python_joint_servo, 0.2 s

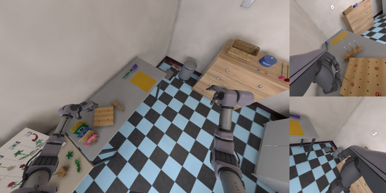R joints 24 25 91 25 -78 1, 592 -424 1120, 0 0 -100, 100 0 0, 96, tips 15 -12 123, 26 105 124, 5 106 125, -16 106 122, -40 102 103. L joints -1 41 79 73 -51 -50, 446 484 932, 5 -5 -100, -86 50 -7, 0, tips 15 -38 108, 21 -52 109, 5 -44 68, -12 -41 61, -27 -38 55. Torso joints 656. Base. Camera 222 8 1748, 44 6 -90, 13 -99 0
right.servo_j([0.425, 0.432, 1.592, 0.430, -1.370, 0.009])
right.gripper.move(0.096)
right.move_thumb(0.015, -0.012, 0.123)
right.move_index(0.026, 0.105, 0.124)
right.move_middle(0.005, 0.106, 0.125)
right.move_ring(-0.016, 0.106, 0.122)
right.move_little(-0.040, 0.102, 0.103)
left.servo_j([-0.011, 0.718, 1.387, 1.277, -0.898, -0.870])
left.gripper.move(0.000)
left.move_thumb(0.015, -0.038, 0.108)
left.move_index(0.021, -0.052, 0.109)
left.move_middle(0.005, -0.044, 0.068)
left.move_ring(-0.012, -0.041, 0.061)
left.move_little(-0.027, -0.038, 0.055)
torso.move(0.656)
base.move(0.000, 0.000, 0.000)

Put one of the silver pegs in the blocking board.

left.servo_j([0.028, 0.694, 1.295, 1.317, -0.902, -0.954])
left.move_thumb(0.016, -0.041, 0.107)
left.move_index(0.021, -0.049, 0.108)
left.move_ring(-0.011, -0.041, 0.061)
